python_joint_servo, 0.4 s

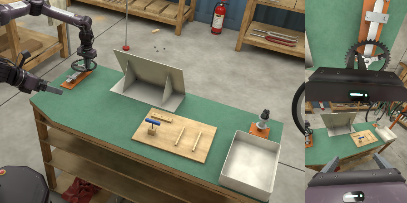R joints 7 80 26 140 -68 3 -85, 452 -211 1260, 66 45 -59, 67 -72 20, 110. L joints 75 68 -94 70 -71 1 159, 470 506 915, -1 0 -100, -92 40 1, 9. Torso joints 826. Base. Camera 766 -1221 1992, 6 79 -61, 100 -2 7
right.servo_j([0.122, 1.394, 0.458, 2.438, -1.180, 0.057, -1.492])
right.gripper.move(0.110)
left.servo_j([1.316, 1.183, -1.648, 1.224, -1.246, 0.012, 2.780])
left.gripper.move(0.009)
torso.move(0.826)
base.move(0.000, 0.000, 0.000)

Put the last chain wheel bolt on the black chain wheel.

right.servo_j([0.122, 1.397, 0.455, 2.437, -1.176, 0.057, -1.492])
left.servo_j([1.316, 1.178, -1.658, 1.216, -1.237, 0.016, 2.683])
left.gripper.move(0.006)
